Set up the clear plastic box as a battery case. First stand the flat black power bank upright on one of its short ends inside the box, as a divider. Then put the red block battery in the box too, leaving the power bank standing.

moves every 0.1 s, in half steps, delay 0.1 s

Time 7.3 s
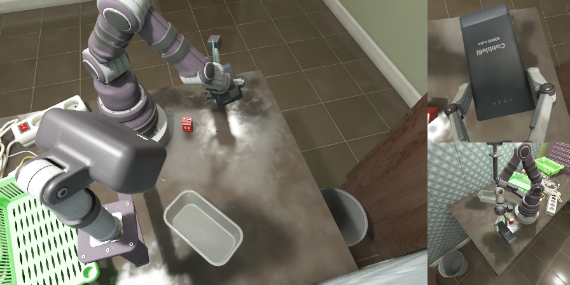C558 R515624364525580554588458522065e473548339

R521414372453498439500e435468543
R514420369446498443500e443476538
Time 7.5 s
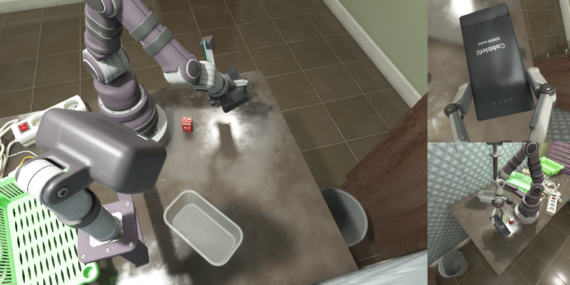C558 R517617355538580546580446527065e467545342

R506436367440500449500e454484529
R499454362434500455500e467490519
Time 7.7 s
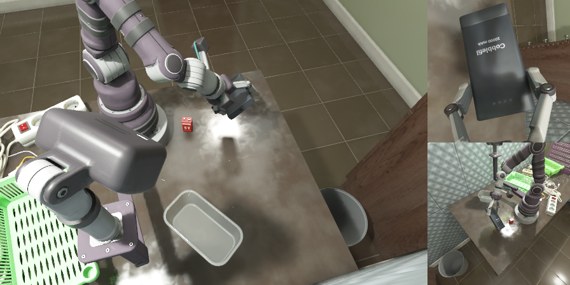C558 R518611345550579536571439535065e463544345

R490476360428502463500
R481492356423502471500
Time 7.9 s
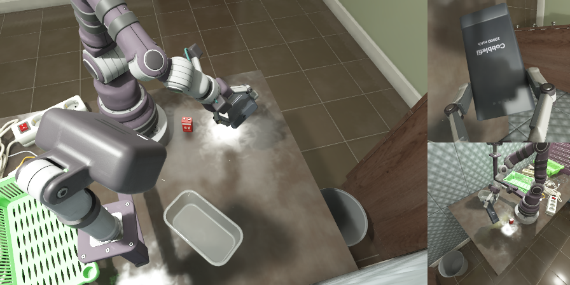C558 R518608335560577523564437545065e461543346

R473504354419504480500
R462508351417504488500
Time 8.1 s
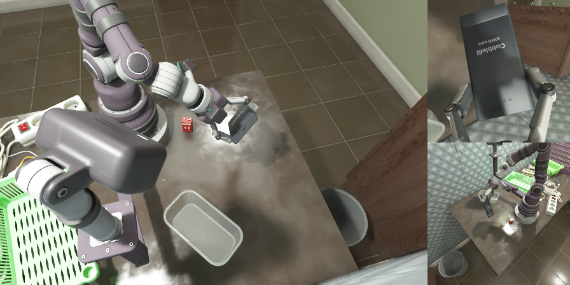C558 R517607324566575508559442556065e461543345

R453512351416506498500
R445512354413506506500e519508477
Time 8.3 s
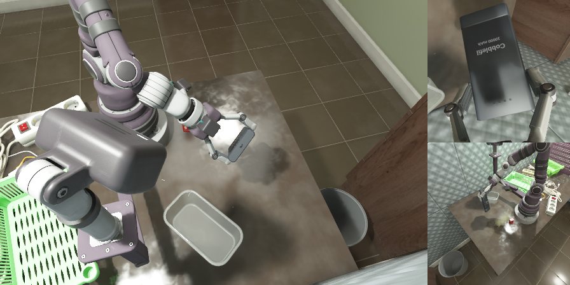C558 R515608313569572492557453567065e461544344

R440512364420508514500
R441510379427508517500
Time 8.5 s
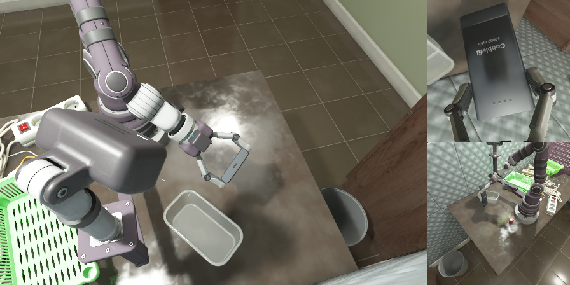C558 R511609302568569475559469575065e463544342

R449508405443508517500
R460506431458506515500
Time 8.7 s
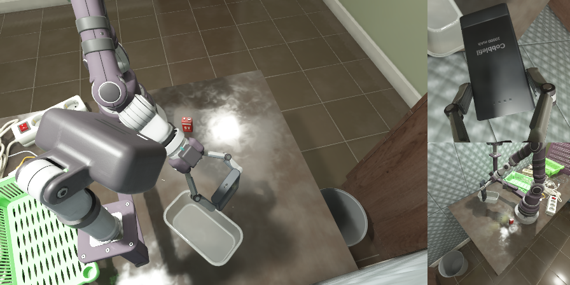C558 R507610293565565461561485578065e464545340

R475504457474504511500
hold
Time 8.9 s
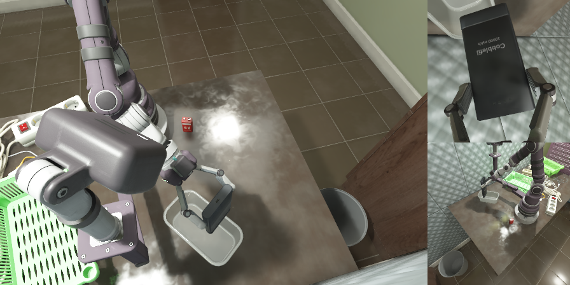C558 R504610288562563453563496578065e465546339

R494500490
hold
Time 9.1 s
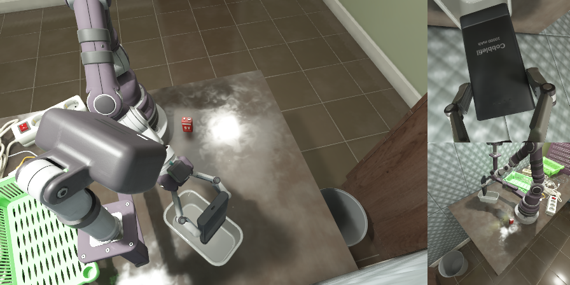C558 R503611286561562450563500577065e465546338

hold
hold
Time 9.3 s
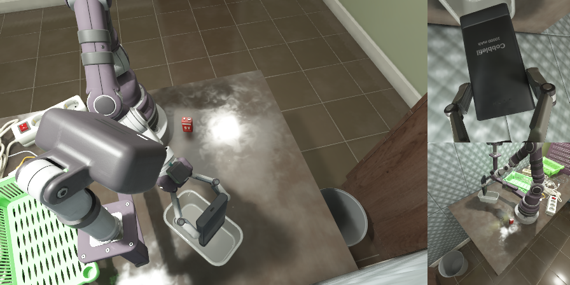C558 R503611286561562450563500577065e465546338

R500506500
R500516500502500499500
R500536500e527518475
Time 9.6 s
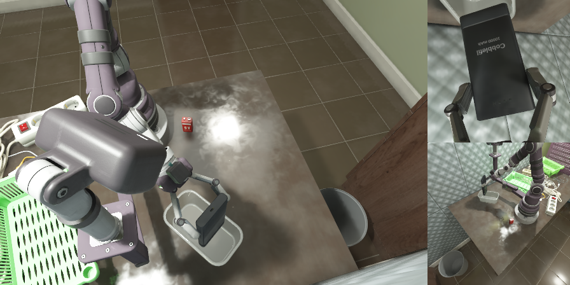C558 R503611286561562450563500577065e466546338

R500554500e541530463
R498566501e550542455
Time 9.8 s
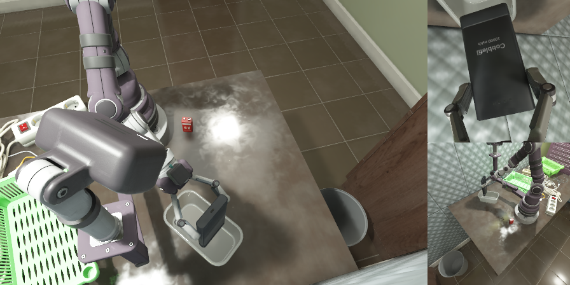C558 R503614286561562450563500577065e469548335

R498570501
R498562501
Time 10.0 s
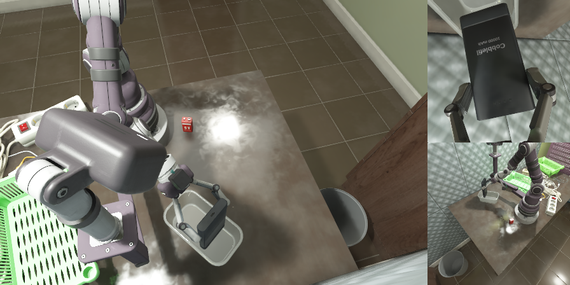C558 R503619286561562450563500577065e473551332

R498550501
R498534501e524530477
